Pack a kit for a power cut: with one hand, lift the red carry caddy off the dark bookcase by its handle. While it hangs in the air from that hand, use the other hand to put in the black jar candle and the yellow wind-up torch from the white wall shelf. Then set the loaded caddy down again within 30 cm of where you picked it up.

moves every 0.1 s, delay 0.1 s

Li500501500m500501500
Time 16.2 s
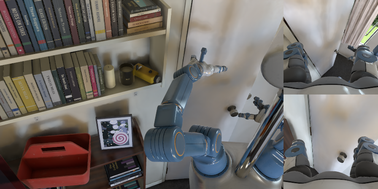C545 R650743470437514576575486565115t500428616i515570617m485570617e709662430 L573659458557532576582489444114t500572616i515429617m485429617e518644343

L497500498500499500500t500495500i500506500m500506500
L491501495500497501500t500488500i500512500m500512500
L481502489501494501500t500488500i500511500m500511500
L470503483501491502500t500490499i500511499m500511499
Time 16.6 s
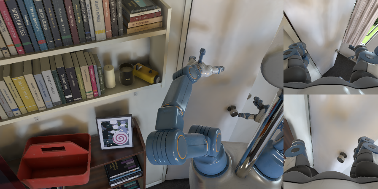C545 R650743470437514576575486565115t500428616i515570617m485570617e709662430 L570660456554532578584489446104t500564617i515438618m485438618e519644340

L461503478501488503500t500490499i500511499m500511499
L456504475501486503500t500489500i500511500m500511500
L455504475501486503500t500488500i500512500m500512500
L454504475501485503500t500488500i500512500m500512500
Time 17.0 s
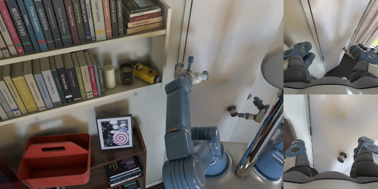C545 R650743470437514576575486565115t500428616i515570617m485570617e709662430 L552661446538532587592493462079t500552616i515450617m485450617e530653324

L453504476501485503500t500488500i500512500m500512500
L453504475501485503500t500488500i500512500m500512500
L453504475500485504500t500498500i500501500m500501500
L453505475500485504500t500492498i500507499m500507499e526511489
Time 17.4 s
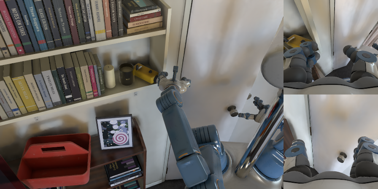C545 R650743470437514576575486565115t500428616i515570617m485570617e709662430 L532663435516532594599498484053t500539616i515463618m485463618e546661313

L452505475501485503500t500497500i500503500m500503500
L452505475501485503500t500495500i500505500m500505500
L452505476501485503500t500492498i500506498m500506498
L453505476501484503500t500483494i500514496m500514496
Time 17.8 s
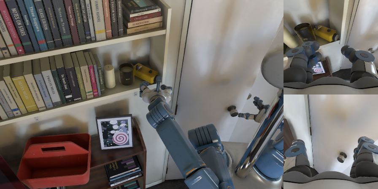C545 R650743470437514576575486565115t500428616i515570617m485570617e709662430 L512666424493530595600503506045t500534616i515467617m485467617e556666309

L453506476501484503500t500497500i500503500m500503500
L452507476500484503500t500505502i500497502m500497502
L452509477500484502500t500508503
L452510478500483502500i500496501m500496501
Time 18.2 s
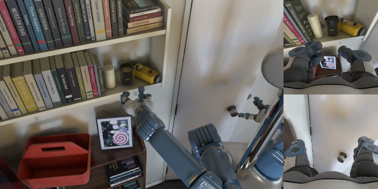C545 R650743470437514576575486565115t500428616i515570617m485570617e709662430 L491668413470529591595507529036t500530615i515471617m485471617e561665309

L452511479501482502500
L453513479501482501500
L453516480500482500500
L453518482499481500500
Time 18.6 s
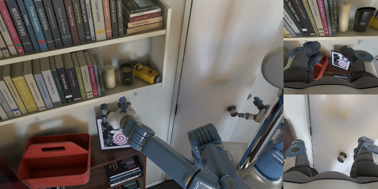C545 R650743470437514576575486565115t500428616i515570617m485570617e709662430 L471674403448527581585508552041t500533616i515468617m485468617e561661311

L454520484500481500500
L456521486500481499500
L459523488500481498500
L461526490499481497500
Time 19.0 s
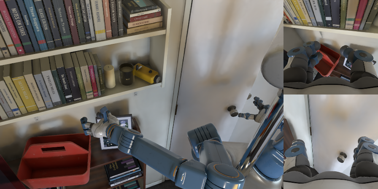C545 R650743470437514576575486565115t500428616i515570617m485570617e709662430 L452683396428528563567507574042t500533616i515468617m485468617e554652317

L464528493499481496500
L466530496500481495500
L469533499500482495500e461476542
L472535501499482494500e460480547
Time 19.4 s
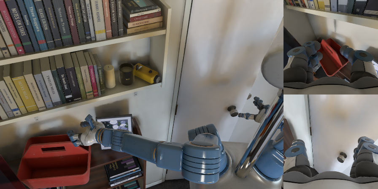C545 R650743470437514576575486565115t500428616i515570617m485570617e709662430 L437696393415533542545503589042t500533616i515468617m485468617e540642329

L474535502499482493500e459486549
L474535502500482493500e459492548
L474534502500482494500e460500546
L475534503499482494500e462508540
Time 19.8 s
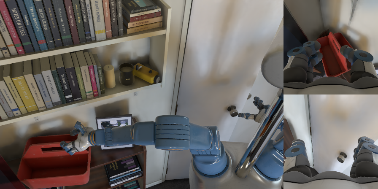C545 R650743470437514576575486565115t500428616i515570617m485570617e709662430 L425711393411542519521500598042t500533616i515468617m485468617e523637347

L476532503499483494500
L478529503500485494500
L483523502500488495500
L489515502500492497500
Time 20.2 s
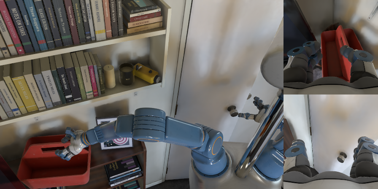C545 R650743470437514576575486565115t500428616i515570617m485570617e709662430 L415725394413550498497499600042t500533616i515468617m485468617e507643359

L495507501500496498500
L499502501
hold
hold
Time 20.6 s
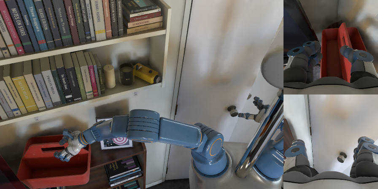C545 R650743470437514576575486565115t500428616i515570617m485570617e709662430 L413728394415552493492500600042t500533616i515468617m485468617e503647362

L499500500
L496501505499499501500
L492503511499499502500
L486506521500499503500
L481509528500499504500
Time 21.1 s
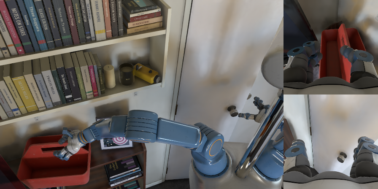C545 R650743470437514576575486565115t500428616i515570617m485570617e709662430 L411729396414550492491500600042t500533616i515468617m485468617e500649363

L478512529500499503500
L478514526500499501500
L482516516500499497500
L485517507501500493500e491514511
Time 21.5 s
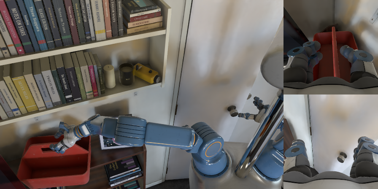C545 R650743470437514576575486565115t500428616i515570617m485570617e709662430 L402734408412547490489500599042t500533616i515468617m485468617e491662368

L487517502501501491500e493511508
L489516501501500491500e493515502
L491513500501500493500e494516498
L493510500501500495500e496513498
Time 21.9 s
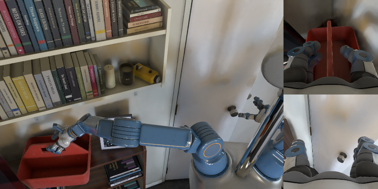C545 R650743470437514576575486565115t500428616i515570617m485570617e709662430 L396741410419557491489500599042t500533616i515468617m485468617e487668371

L496505499500500497500
hold
hold
Lt500497500i500503500m500503500
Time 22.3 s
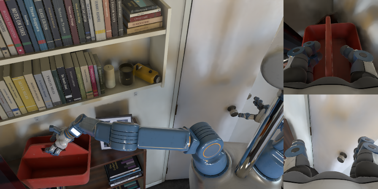C545 R650743470437514576575486565115t500428616i515570617m485570617e709662430 L394744410422562491489500599042t500533616i515468617m485468617e486672370

Lt500495500i500505500m500505500
Lt500495500i500505500m500505500
Lt500495500i500505500m500505500
Lt500495500i500505500m500505500
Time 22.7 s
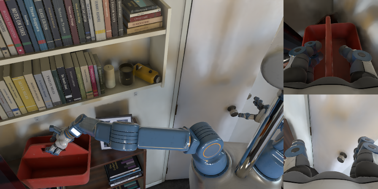C545 R650743470437514576575486565115t500428616i515570617m485570617e709662430 L394744410422562491489500599035t500529616i515472618m485472618e486672370

Lt500495500i500505500m500505500
Lt500495500i500506500m500506500
Lt500495500i500506500m500506500
Lt500495500i500506500m500506500
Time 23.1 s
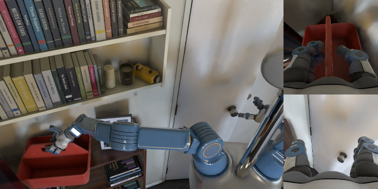C545 R650743470437514576575486565115t500428616i515570617m485570617e709662430 L394744410422562491489500599024t500524616i515477618m485477618e486672370

Lt500495500i500506500m500506500
Lt500495500i500506500m500506500
Lt500495500i500501499m500507501
Lt500494500m500508502
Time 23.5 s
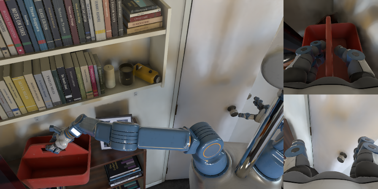C545 R650743470437514576575486565115t500428616i515570617m485570617e709662430 L394744410422561491489500599013t500518616i515482618m485483618e486672370

Lt500494500m500509501
Lt500494500
Lt500496497i500505498m500507496
Lt500487490i500513494m500515491
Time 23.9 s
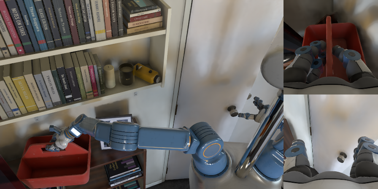C545 R650743470437514576575486565115t500428616i515570617m485570617e709662430 L394744410422561491489500599006t500513617i515482618m485487622e486672370

Lt500480483i500519489m500522485
Lt500479481i500519488m501522484
L501499500m501521486
Lm502520487
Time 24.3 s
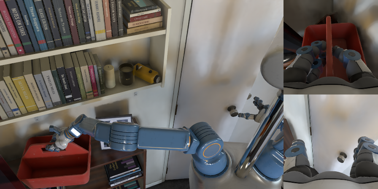C545 R650743470437514576575486565115t500428616i515570617m485570617e709662430 L394745410422561491489500599001t500512615i515484617m484491619e486672370

Lt500480483
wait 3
L501498500
hold
hold
L501495499
L502492497500500501500
L504487495
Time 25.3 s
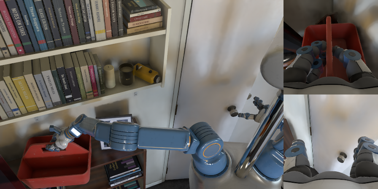C545 R650743470437514576575486565115t500428616i515570617m485570617e709662430 L394744410422561491489500599002t500512615i515484617m484491619e486671370

L506485492500499502500
L510485489
L512487488499499501500
L509491490499499501500
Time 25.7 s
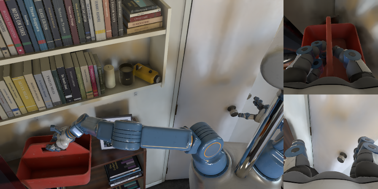C545 R650743470437514576575486565115t500428616i515570617m485570617e709662430 L397739406420560491488500599002t500512615i515484617m484491619e489666368

L506494494500499501500
hold
L501498499
hold
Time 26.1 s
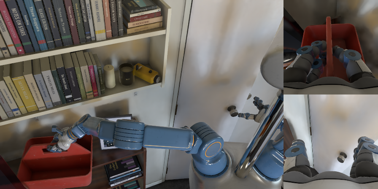C545 R650743470437514576575486565115t500428616i515570617m485570617e709662430 L399737404420559490487500599002t500512615i515485616m484491619e491663366

hold
Lt500479482i499518488m503519488
hold
Re506502495
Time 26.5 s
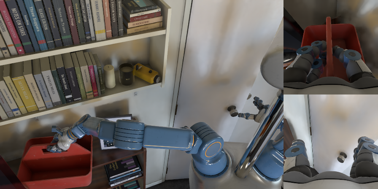C545 R650743470437514576575486565115t500428616i515570617m485570617e709662430 L399737404420559490487500599002t500512615i515485616m484491620e491663366

Re516506485
Re522510477
Re523512474
Re522513473
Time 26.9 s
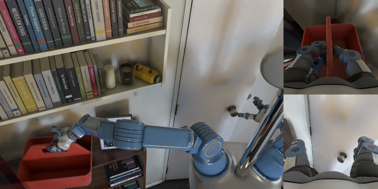C545 R650743470437514576575486565115t500428616i515570617m485570617e714664424 L399737404420559490487500599002t500512615i515485616m484491620e491663366

Re521515473
Re520517473
Re519519472
Re518522470
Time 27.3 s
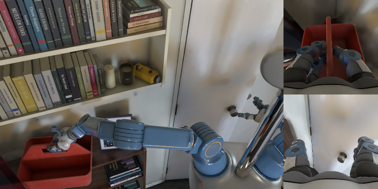C545 R650743470437514576575486565115t500428616i515570617m485570617e724671412 L399737404420559490487500599002t500512615i515485616m484491620e491663366

Re517524469
Re515526469
Re513528469
Re511533467
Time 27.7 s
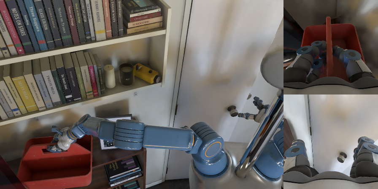C545 R650743470437514576575486565115t500428616i515570617m485570617e731681399 L399737404420559490487500599002t500512615i515485616m484491620e491663366

Re508533469
R501497501500499500500t500505500i500494500m500494500e504521479 L503497499
R500493503501497498500t500511500i500488500m500488500e501504492 L505497498500501500500
R498486508502493496500t500511500i500489500m500489500e499489503 L509497497500503500500
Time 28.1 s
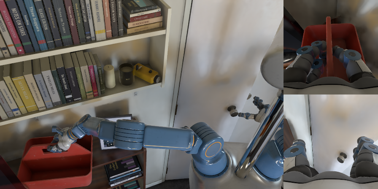C545 R650742471436515576574485566113t500431617i515567618m485567618e735693387 L399737404420559490487500599002t500512615i515485616m484491620e491663366

R496477514502489494500t500510499i500490499m500490499e497478510 L514496495500505500500
R496471517503486493500t500510499i500490499m500490499e492461520 L520494492500507500500
R495467519503485492500t500502500i500499500m500499500 L525493489500508500500
R494465519503484492500t500512500i500491500m500491500 L529493486500510500500
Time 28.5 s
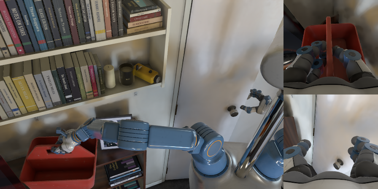C545 R648732477426519564560476576087t500444616i515554617m485554617e733683391 L406736401419559497496500600002t500512615i515485616m484491620e495658362

R493465519504483492500t500504500i500496500m500496500 L532493484500511500500
R491465518503483491500t500507500i500494500m500494500 L534493481500510500500
R489463517503484491500t500517498i500485499m500485499 L535492478500509500500
R481461514502486491500t500499500i500501500m500501500 L535492475500508500500
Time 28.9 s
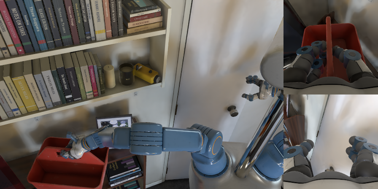C545 R644716486415527545535465587075t500451616i515549618m485549618e719656405 L420733394420559509511500599002t500512615i515485616m484491620e505650352

R471460508500488492500 L534492473500507500500t499479482m504520487
R462462500499492494500 L532493472500507500500
R457467494498496495500 L532492472500506500500
R455472488497499496500 L534489475500507500500
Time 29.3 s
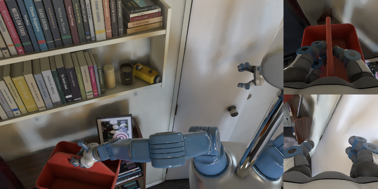C545 R630699488412536531516462591077t500450616i515549618m485549618e705641410 L435731382421559517522500598002t500512615i515485616m484491620e519645339

R454476485496502498500 L535485479500510501500
R453480482496504499500 L535480485500512501500
R452482480496505500500 L534476490500513500500
R452484479495506500500 L531475497500514500500
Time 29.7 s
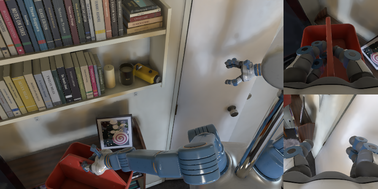C545 R609689481415541532518467592079t500449616i515550618m485550618e694632407 L450724375425559529536501593002t500512615i515485616m484491620e539643329

R452485479495507500500 L528474502501515500500
R451486478495508501500 L525473506501515500500
R451489476495508501500e506512525 L523473508500515501500
R453490475495509501500e515529548 L522473510500515501500
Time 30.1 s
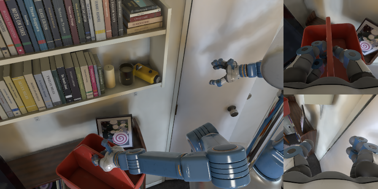C545 R587683471418544538529474592079t500449616i515550618m485550618e687628406 L462713376433559545556500583002t500512615i515485616m484491620e558641326

R455489476495510501500e500527553 L522472512501515500500
R454488477495510502500e475511542 L521472512501515500500
R451489475495510501500e458498530 L520472510501515500500
R450490473495510501500e449494522 L519473509501515500500
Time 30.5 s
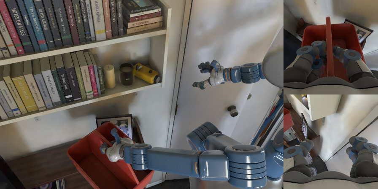C545 R567679460423546545542482589079t500449616i515550618m485550618e685636425 L472702381445560558573501568002t500512615i515485616m484491620e568641325

R451490473495510501500e445493516 L519473509501514501500
R453489475495510502500e442494511 L519474509501513501500
R453489476495509502500e440496507 L518477509501512500500
R452490475494509501500e438499502 L513481507501510500500
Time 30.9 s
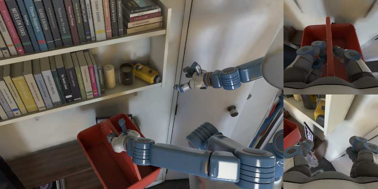C545 R545674449430548553556490582079t500449616i515550618m485550618e661634433 L480692385458559568585501552002t500512615i515485616m484491620e574643324

R450490473495509501500e437502496 L509485505501508500500
R453490473496509501500e440504491 L507489503501505500500
R458491476496508501500 L505492502501503500500
R468493482496506501500 L504494501500502500500
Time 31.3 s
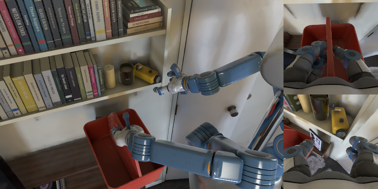C545 R524670438437552558567497574079t500449616i515550618m485550618e634634431 L484687388465559573590500543002t500512615i515485616m484491620e576644323

R479495488498504501500
R489497494499502501500
R497498498
hold
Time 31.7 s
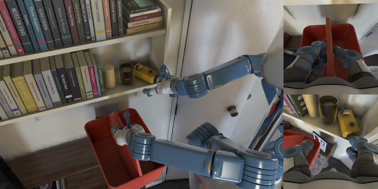C545 R515668433440553560571500570079t500449616i515550618m485550618e621636427 L484687388466559573591500542002t500512615i515485616m484491620e576644324

Lt499479481m505519487
Lt499479482
hold
hold
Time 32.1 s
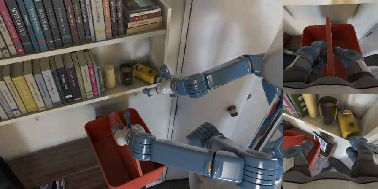C545 R516668433440553560571500571079t500449616i515550618m485550618e621636427 L484687388466559573591500542002t500512615i515485616m484491619e575644323

L500499500
hold
hold
R500500500
R500502502502501500500 Lt499478481m505518488
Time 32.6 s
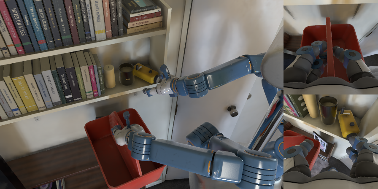C545 R516668433440553560571500571079t500449616i515550618m485550618e621636427 L484687388466559573591500542002t500512615i515485616m484491619e575644323

R499505505504502500500
R498509509507503499500
R498512512509503499500
R497514513510504499500
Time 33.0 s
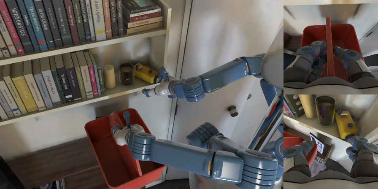C545 R515671436443549566573494568079t500449616i515550618m485550618e619636426 L484687388466559573591500542002t500512615i515485616m484491619e575644323

R497514514511504499500
R497512515510504500500
R496510515509504500500
R496508513506503500500
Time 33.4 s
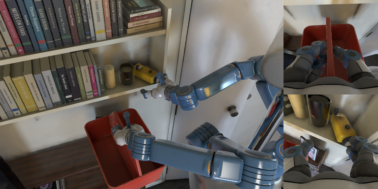C545 R513677443447538576577483562079t500449616i515550618m485550618e614639426 L484687388466559573591500542002t500512615i515485616m484491619e575644323

R497504510503502500500
R496501506502503500500
R495500501501503500500
R492500499500504500500
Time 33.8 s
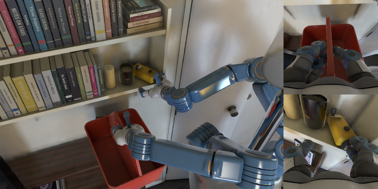C545 R511679446451534580579480558079t500449616i515550618m485551618e610641425 L484687388466559573591500542002t500512615i515485616m484491619e575644323

R489500499500505500500
R488500499500505501500m500499500
R489499500500505501500
R490499501499505501500m501499500
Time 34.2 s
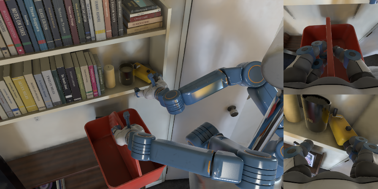C545 R506679446456534583583481552079t500449616i515550618m484551617e604644422 L484687388466559573591500542002t500512615i515485616m484491619e575644323

R490499501499505501500
R490499501500505501500m501498500
R490499501500504501500
R492499501500504501500
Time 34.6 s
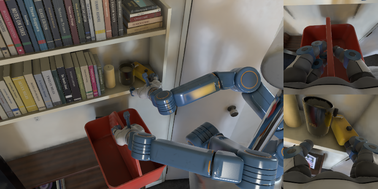C545 R502678446463534586588482545079t500449616i515550618m485551617e597648419 L484687388466559573591500542002t500512615i515485616m484491619e575644323

R494499500499503501500
R498497495499501502500
R502494490498499502500
R502485488495496503500m499500500
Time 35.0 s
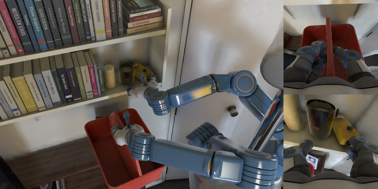C545 R499678445465535587589485542079t500449616i515550618m485549617e593650416 L484687388466559573591500542002t500512615i515485616m484491619e575644323

R499476489492494504500m500501500 Lt499478481m506518489
R495471493490493504500 Lt499478481
R492470498490493503500 L501499499500500501500t499478481m506518488
R493477500493495502500 Lt499478481m505519487
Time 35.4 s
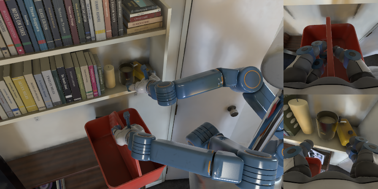C545 R498667441455543578586495551079t500449616i515550618m485550617e597646417 L484687388466559573591500542002t500512615i515485616m485490620e575644323

R496485500495496502500 Lt499478481
R498493499 Lt499478481
R500497500 L501498500t499478481m506518489
Lt499478481
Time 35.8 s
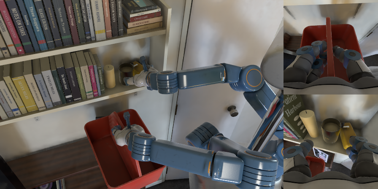C545 R496662441451547573583500556079t500449616i515550618m485550617e598645417 L484687388466559573591500542002t500512615i515485616m485491619e575645323

Lt499478481
R500500501 Lt499478481m505519487
R498502504500500499500 Lt499478481
R496505509501499497500 Lt499478481
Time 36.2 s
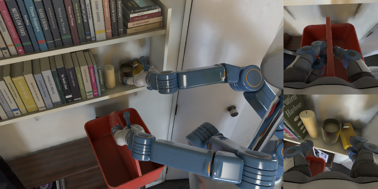C545 R496662441451547573583500556079t500449616i515550618m485550617e598645417 L484687388466559573591500542002t500512615i515485616m485491620e575644323

R491508515501497495500 Lt499478481m506518488
R488510521501497494500 Lt499478481
R487511522501498495500 Lt499478481
R488509520501498497500 Lt499478481
